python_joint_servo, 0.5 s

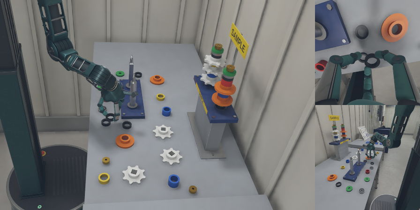R joints 57 3 95 40 -101 89, 304 -222 77, 0 0 -100, -76 -65 0, 41, tips 0 -26 153, 26 15 154, -26 15 154. Torso joints 811. Base. Camera 158 -1297 995, 24 75 -62, 97 -24 9
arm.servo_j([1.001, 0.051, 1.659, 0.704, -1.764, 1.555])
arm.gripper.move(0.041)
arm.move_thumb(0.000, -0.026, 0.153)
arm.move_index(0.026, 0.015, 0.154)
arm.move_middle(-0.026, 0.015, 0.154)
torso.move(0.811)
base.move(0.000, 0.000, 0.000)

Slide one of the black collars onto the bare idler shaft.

arm.servo_j([0.767, 0.109, 1.998, 0.698, -1.824, 2.114])
arm.gripper.move(0.026)
arm.move_index(0.014, 0.008, 0.149)
arm.move_middle(-0.014, 0.009, 0.149)
